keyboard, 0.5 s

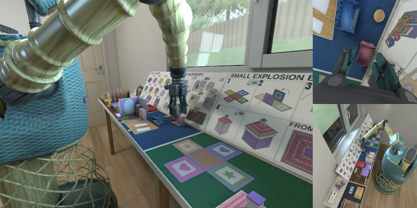R 104 233 745, 0 100 0, 86 0 51, 54. Camera 304, -1 24 97, 100 5 0

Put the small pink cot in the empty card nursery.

> f21
